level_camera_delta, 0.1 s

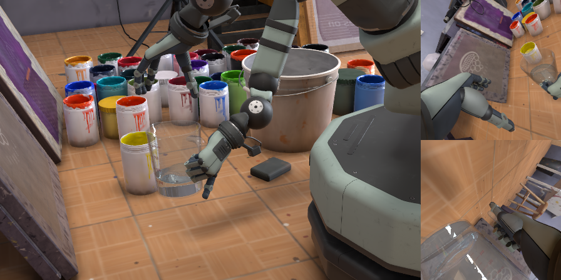R -80 576 1105, -85 48 23, -16 18 -97, 0, tips 56 80 66, 19 38 54, 4 37 50, -11 35 45. L -86 345 989, 0 100 0, 90 0 -44, 81, tips 13 10 103, 18 -89 104, 3 -89 105, -11 -90 102. Camera 710, -2 41 91, 100 4 0

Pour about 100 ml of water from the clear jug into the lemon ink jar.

R505507496509499506500t499500500i500501497m500501498r500502498 L500499500500500500500
